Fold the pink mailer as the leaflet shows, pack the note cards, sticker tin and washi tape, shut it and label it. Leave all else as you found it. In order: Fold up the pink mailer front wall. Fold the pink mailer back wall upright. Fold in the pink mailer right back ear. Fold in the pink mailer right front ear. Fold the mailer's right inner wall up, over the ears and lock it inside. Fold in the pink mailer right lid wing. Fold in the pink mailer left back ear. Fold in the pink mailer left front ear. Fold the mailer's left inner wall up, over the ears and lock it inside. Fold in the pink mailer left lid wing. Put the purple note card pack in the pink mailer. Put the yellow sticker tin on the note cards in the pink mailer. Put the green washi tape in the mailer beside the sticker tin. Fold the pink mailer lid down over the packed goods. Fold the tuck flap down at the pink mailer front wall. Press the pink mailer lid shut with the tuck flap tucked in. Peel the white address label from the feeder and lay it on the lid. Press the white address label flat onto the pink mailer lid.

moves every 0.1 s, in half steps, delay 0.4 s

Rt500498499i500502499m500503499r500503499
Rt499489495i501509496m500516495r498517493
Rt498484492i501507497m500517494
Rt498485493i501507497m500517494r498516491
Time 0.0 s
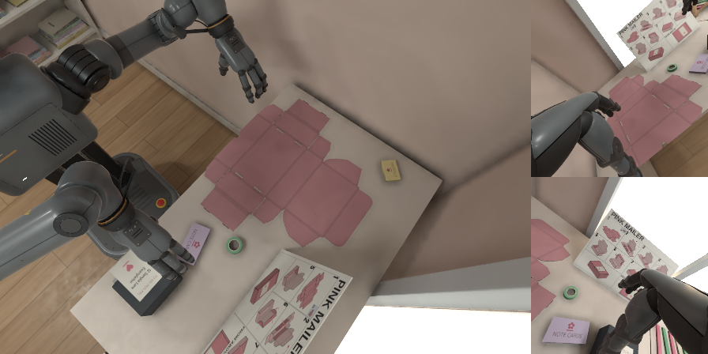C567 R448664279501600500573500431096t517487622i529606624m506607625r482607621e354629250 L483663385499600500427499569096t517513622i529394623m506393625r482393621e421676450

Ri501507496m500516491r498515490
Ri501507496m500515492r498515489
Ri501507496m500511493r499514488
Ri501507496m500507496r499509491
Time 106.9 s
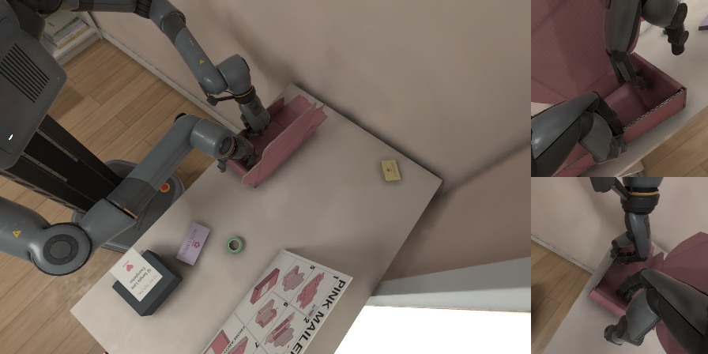C567 R479700344480596483572526565056t517513624i527583625m506588625r484584621e407644274 L491709375487599509426485566000t511471623i523459621m506457622r487452621e417650452

R504512502508500493500t500505499i500497500m500497500
R504512502508502493500i500496500m500497500r500499500
R504512502508502493500t500493501i500499500m500494500r500498500e490508492
R505512504507502491500e490506492
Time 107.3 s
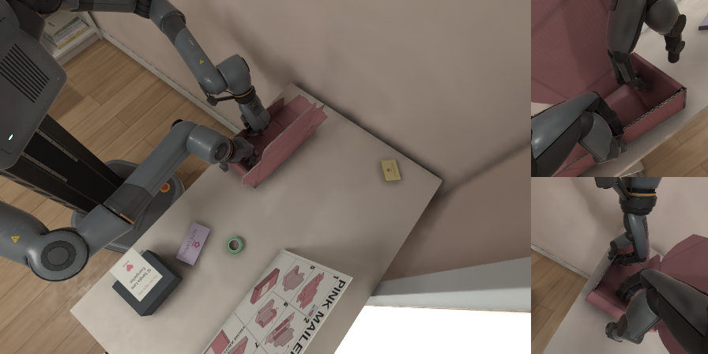C567 R480702345486598488574518565051t517518624i527583625m506588625r484583621e404647272 L491709375487599509426485566000t511471623i523459621m506457622r487452621e417650452

R505512504507502491500m500496500
R504512502508502493500t500497500m500497500
R504512502508502493500
R505510504507502491500
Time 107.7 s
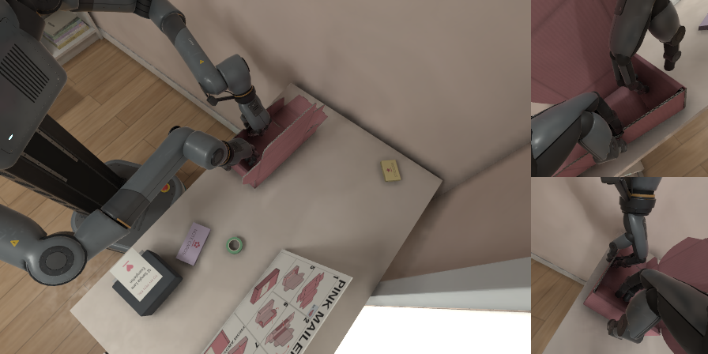C567 R480704346492600494575510565047t517518623i527580625m506583625r484581621e402649270 L491709375487599509426485566000t511471623i523459621m506457622r487452621e417650452

Rm500498500
hold
R502502499
Rm500498500
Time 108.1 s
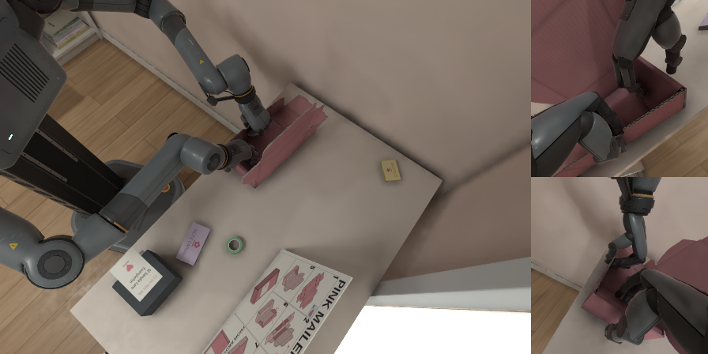C567 R481706347498600499576502565050t517514624i527580625m506581625r484580621e400652269 L491709375487599509426485566000t511471623i523459621m506457622r487452621e417650452

Rt500503500i500497500m500499500r500497500
R501506497t500505500i500495500r500495500
R498510497m500499500
R498512497t500505500i500501500m500500499r500500501
R498512497t500504500i500501500m500501500r500501500
R498512497t500504500
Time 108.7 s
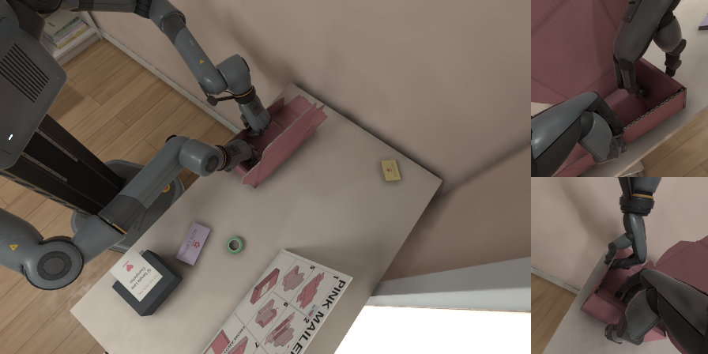C567 R482707347500600500576500565047t517516624i526578625m506580625r485578621e399653269 L491709375487599509426485566000t511471623i523459621m506457622r487452621e417650452

R498512497t500504500
R496512498t500504500 Li499519488m500503499
R496512498t500504500
R499512498t500504500
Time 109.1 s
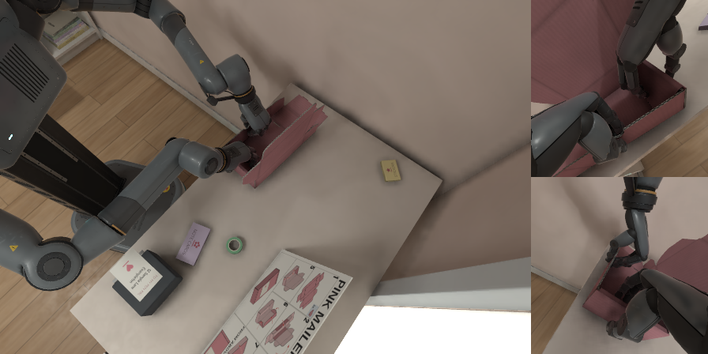C567 R481709347500600500576500565042t517521624i526578625m506581624r485579621e398653269 L491709375487599509426485566000t511471623i523459621m506457622r487452621e417650452

R498512497t500504500
R496508498t500504500
R496506498
R498506497t500503500r500499500
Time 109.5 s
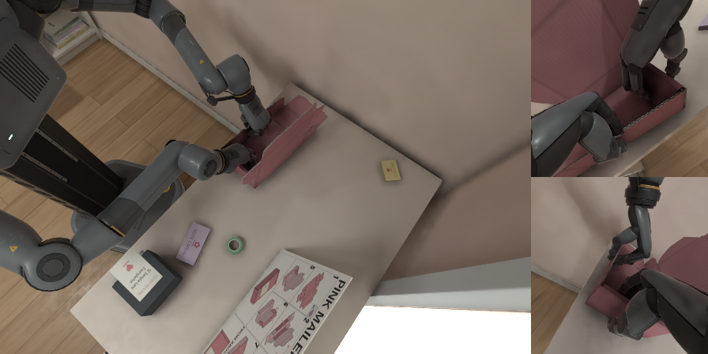C567 R480711346500600500576500565037t517526624i526578625m506581625r485579621e398654269 L491709375487599509426485566000t511471623i523459621m506457623r487452621e417650452

Rt500503500r500499500
R499504498t500503500r500499500
Rt500503500r500499500
Rt500503500r500499500
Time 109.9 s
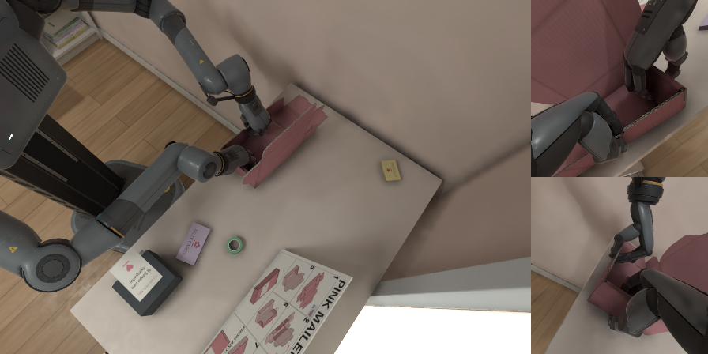C567 R479712346500600500576500565033t517530624i526578625m506581625r484580621e397655268 L491709375487599509426485566000t511471623i523459621m506457623r487452621e417650452

Rt500503500r500499500
Rt500503500r500499500
Rt500503500r500499500
Rt500503500r500499500
Rt500504500
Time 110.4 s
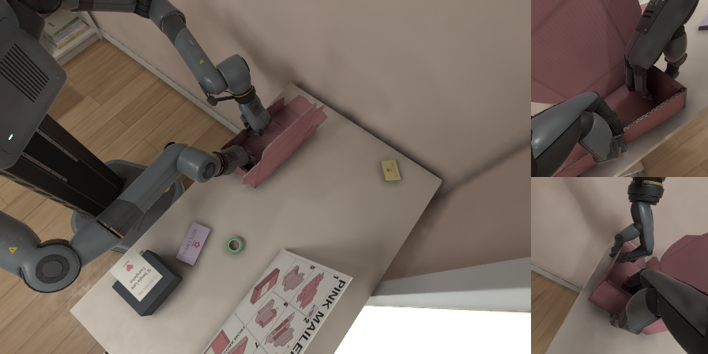C567 R479712345500600500576500565029t517534624i526579625m506581625r484580621e397655268 L491709375487599509426485566000t511471623i523459621m506457623r487452621e417650452

Rt500500499r500500501
Rt501513495i499491499m500495499r500498500
Rt503526487i499483497m500491498r500496499
R502502499t505534482i498478495m500488497r500493499
hold
Rm500490498r500494500
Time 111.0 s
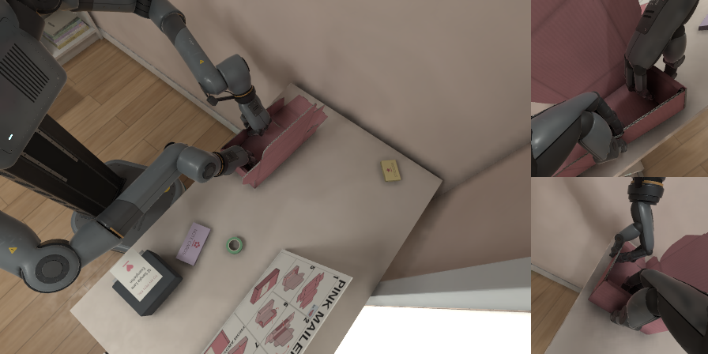C567 R479712345500600500576500565026t517537624i526579625m506581625r484581621e397655268 L491709375487599509426485566000t511472623i523459621m506457623r487452621e417650452

Ri499482496r500494499
Ri499484496m500493499r500494499
Rt505525486i499487496m500495499
Ri499486496
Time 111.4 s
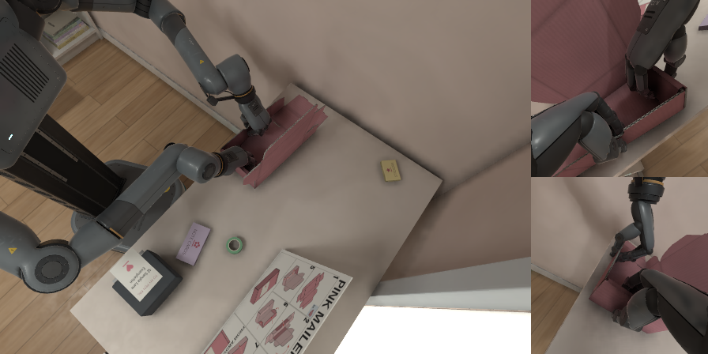C567 R479712345500600500576500565014t517543622i526572624m506575623r485577621e396655268 L491709375487599509426485566000t511471623i523459621m506457623r487452621e417650452

R503494505503498498500m500495499r500497500
R503496505506498494500t506526486
R502496503507500491500i499485496m500494499r500496500
R500496504508500490500
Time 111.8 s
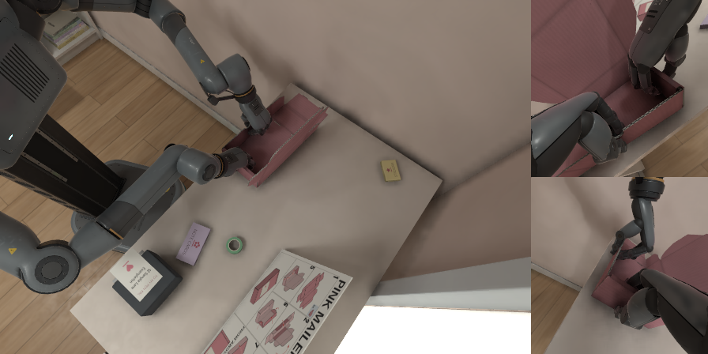C567 R479713344499600500577501564004t516548620i525567623m506570623r485573620e396655268 L492709375488599509426485566000t510472623i523459621m506457623r487452621e417650452

R500496504508500490500m500494498r500495499
R500496504508500490500
Rt506525486
R502494503
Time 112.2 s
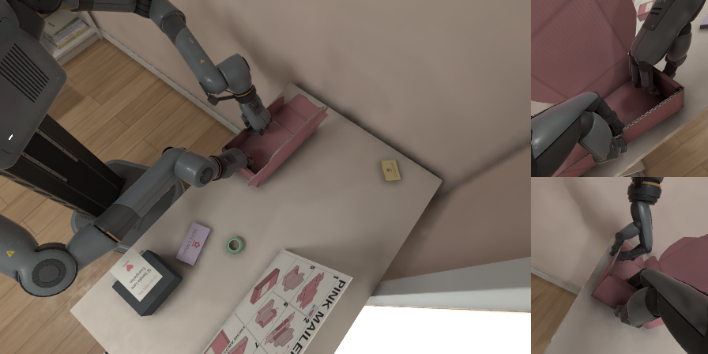C567 R479713344504600504576494565004t517549621i525568624m506570623r485573621e393657266 L492709375487599509426485566000t510472623i523459621m506457623r487452621e417650452

hold
hold
R503496505498500501500
R506496506494500506500t505523487m500493497
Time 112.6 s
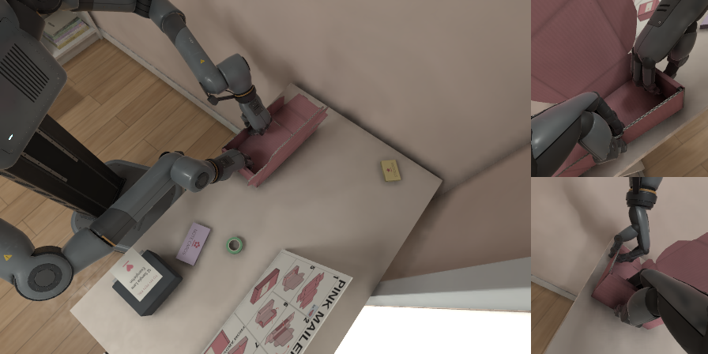C567 R479713344508599507576489564003t517549621i525568624m506571623r485573621e391658265 L492709375487599509426485566000t510472623i523459621m506457623r487452621e417650452

R506494506492500510500
R505496504490500511500
R505496504490500511500
R503496505491500512500
R502498503491500512500
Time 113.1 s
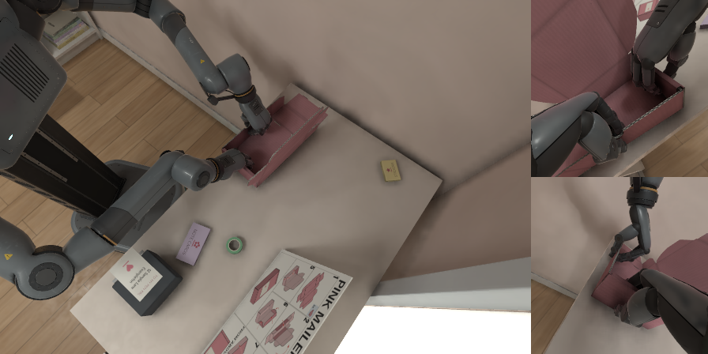C567 R479713344504600504576494565003t517549621i525568624m506570623r485573621e394656266 L492709375488599509426485566000t510472623i523459621m506457623r487452621e417650452

R502498503490500511500
Rt506525486i499483494m500492497
hold
hold
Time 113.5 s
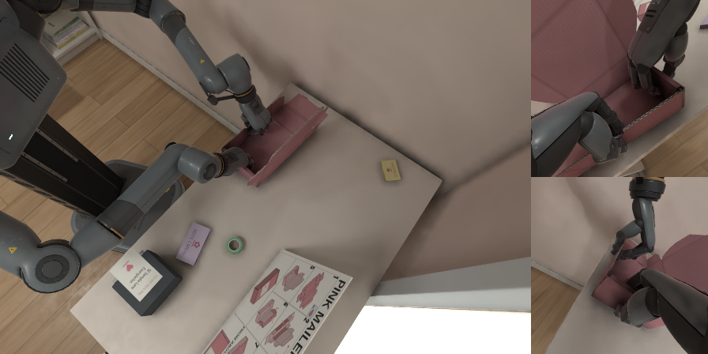C567 R479712344495600497576505565004t517549621i525568624m506570623r485572621e399653269 L492709375487599509426485566000t510472623i523459621m506457623r487452621e417650452

R503500501t503514494i500492498m500496499r500498500
R504500502t500501500i500500501m500501500r500501500
R504500502t500499500i500501500 Lt505474492i499520487m500504498
R504500502i500502500m500502500r500502500
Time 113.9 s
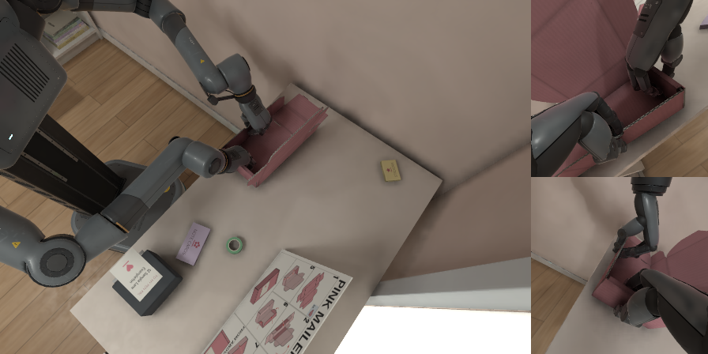C567 R479712345492599494576510565004t517548621i525567623m506570623r485572620e400652270 L492709375487599509426485566000t510472623i523459621m506457623r487452621e417650452

R504500502t500500499i500503500m500503500r500503500
Rt500499499i500503500m500503500r500504500
Rt500487500i501507500m500507501r499506500
Rt501478500m500505501r500504500
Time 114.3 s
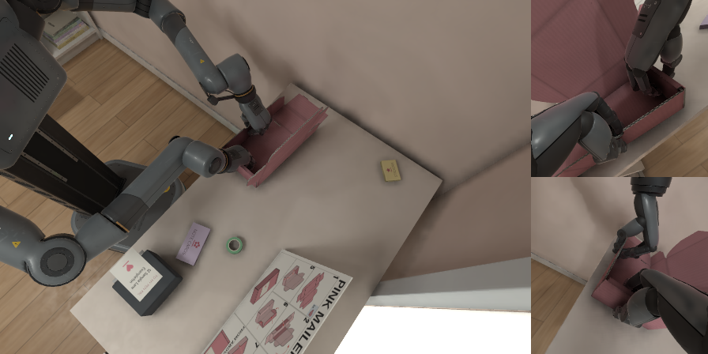C567 R479712345492599494576510565009t516544622i526569624m506571623r485573620e400652271 L492709375487599509426485566000t510472623i523459621m506457623r487452621e417650452

Rt501480501i500503501r500501500
Rt500490501i500499501m500499501r500498500
R502480499i500497501m500497501r500496500
R502444499i500496500m500496501r500496500
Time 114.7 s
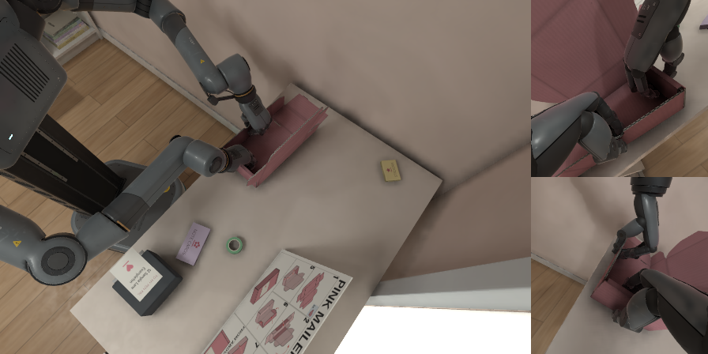C567 R479712345492599494576510565027t517532622i526575624m506577623r485578620e400652271 L492709375487599509426485566000t511472623i523460621m506457623r487452621e417650452

R502418499i500496500m500496500r500496500
R500412500i500498500m500496500r500496500e518462483
R500430500
R500468500
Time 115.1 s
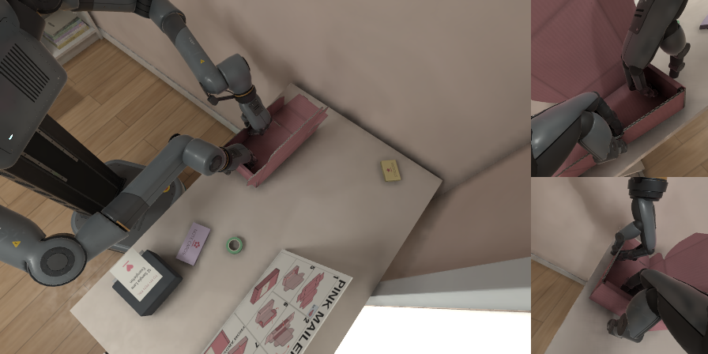C567 R479706345492600494576510565035t517522623i526573625m506575625r485575621e401650269 L492709375487599509426485566000t511472623i523460621m506457623r487452621e417650452

hold
hold
R502502499
Rt515505501i501510501m500505501r500501501
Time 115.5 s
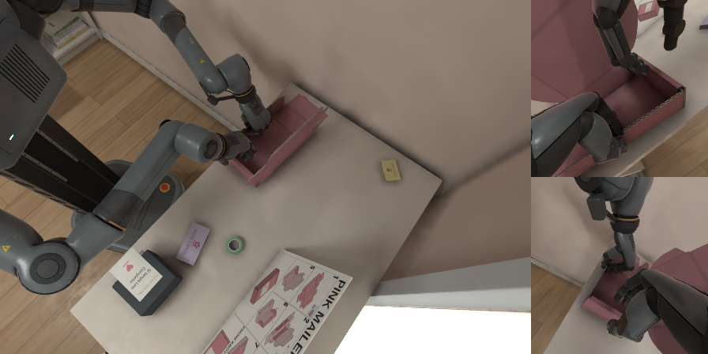C567 R479692345492600494576510565032t517522623i526571625m506571625r485571620e404645267 L492709375487599509426485566000t511472623i523460621m506457623r487452621e417650452

Rt540525493i503535497m500522504r499511502
Rt550545477i506558482m500556496r497530501
Rt535559461i506554474m500569479r494559486
Rt500559457i503531480m500553474r494557477
Rt487538472i501512490r496537477
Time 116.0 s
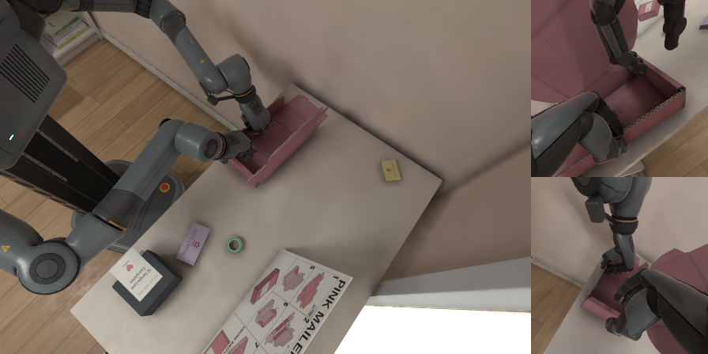C567 R479692345492599494576510565037t536529624i527585626m506579627r485575622e404644267 L492709375487599509426485566000t511472623i523460621m506457623r487452621e417650452

Rt491513491i501506493m500504497r499508493
Rt495501502i500500499m500491508r500499501
Rt496493510i499489510m500449522r502478514
Rt488487514i498481516m500405500r507427513
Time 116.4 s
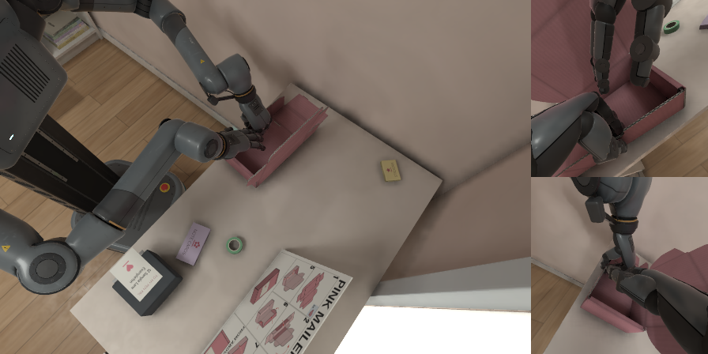C567 R479692345492599494576510565029t565598576i533638602m506650605r479639603e404644267 L492709375487599509426485566000t511472623i523460621m506457623r487452621e417650452

Rt480482515i497478516m500408457r508403475
Rt480486508m500447441r505428443
Rt486492504i499491505m500486461r501473447
Rt495495502i499493503
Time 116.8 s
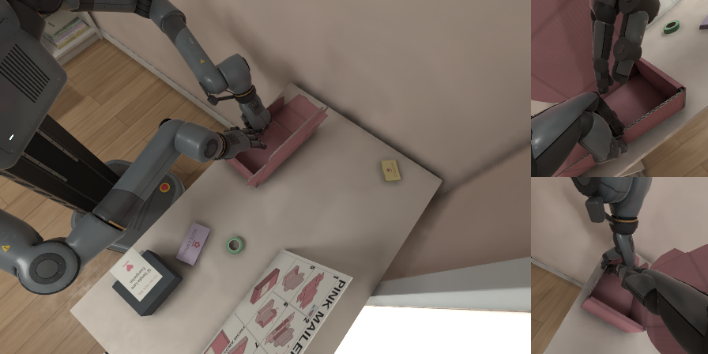C567 R479692345492599494576510565001t557594585i532629609m506593626r482608619e404644267 L492709375487599509426485566000t511472623i523460621m506457623r487452621e417650452

Rt497497501m500500495r500501493
R497500495501502502500
R478498471509512504500t499498502
R460496444517522506500t500499500m500500499
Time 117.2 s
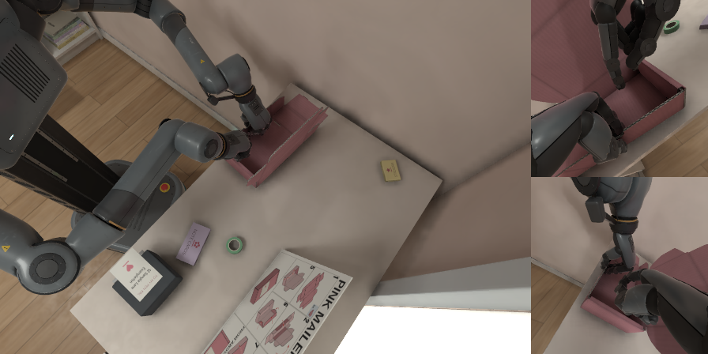C567 R479692345492599494576510565000t537580594i530613620m506540568r487537562e404644267 L492709375487599509426485566000t511472623i523460621m506457623r487452621e417650452

R451496432522528506500
R453498435524528505500
R462500443527524503500
R469504451528522500500
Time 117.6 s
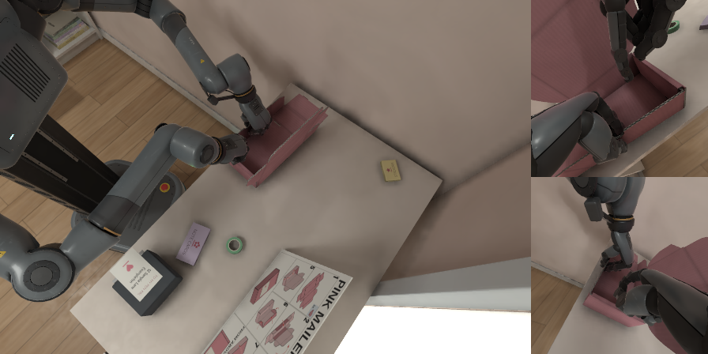C567 R475691339490599501581508558000t536577595i530610620m506540565r487537560e397647260 L492709375487599509426485566000t511472623i523460621m506457623r487452621e417650452

R474508455530520499500
R478508459530518496500
R487508461531518493500
R498510457531516493500
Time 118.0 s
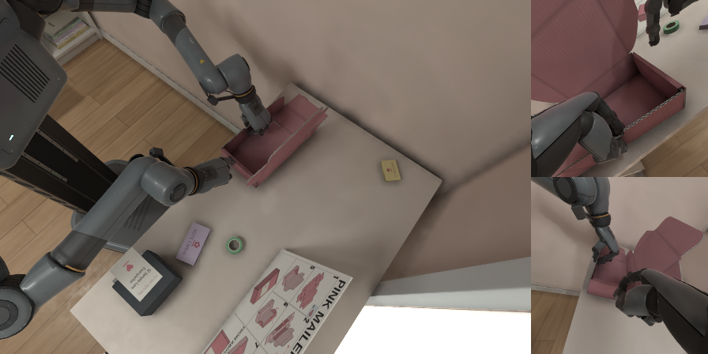C567 R466691327491597523591499542000t536577594i530610620m506540565r487537560e379652247 L492709375487599509426485566000t511472623i523460621m506457623r487452621e417650452

R527508447523512496500
R560504439512508497500
R576498455506504499500
R574496480
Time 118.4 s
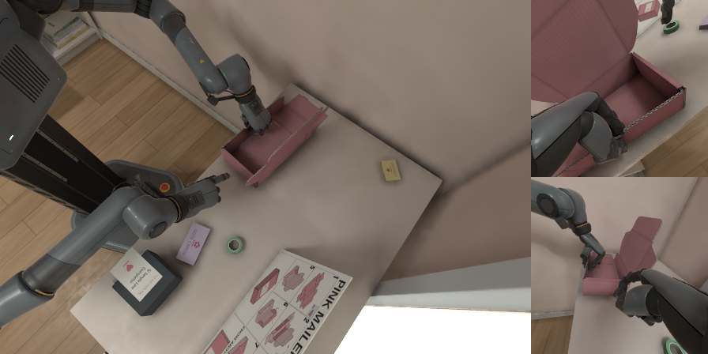C567 R463693319499589546595486528000t536577594i530610620m506540565r487537560e363655242 L492709375487599509426485566000t511472623i523460621m506457623r487452621e417650452

R542496517496502498500
R505498548491508496500
R477498564487514494500
R466496569486516492500
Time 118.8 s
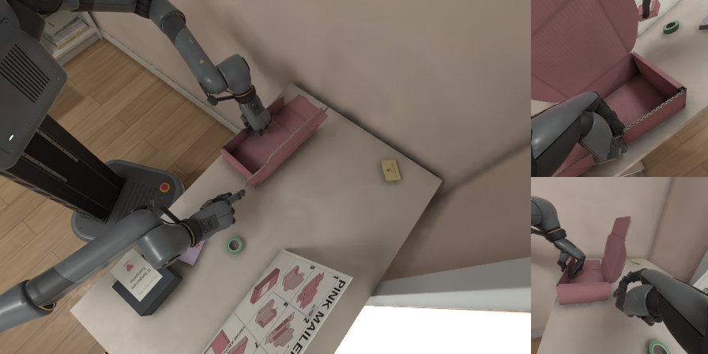C567 R477692310502586552596483524000t536577594i530610620m506540565r487537560e370652243 L492709375487599509426485566000t511472623i523460621m506457623r487452621e417650452

R478494573483520491500
R499494577481524491500
R523496575478524490500 Lt506473491i499518488m500503498
R539498566479522492500
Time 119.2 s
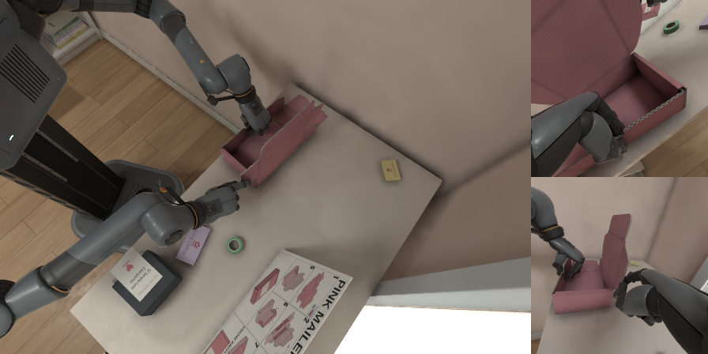C567 R475692321510589544597481517000t536577594i530610620m506540565r487537560e369660249 L491709375487599509426485566000t511472623i523460621m506458623r487452621e417650452

R527498542487512494500
hold
R502500503i500504499
hold
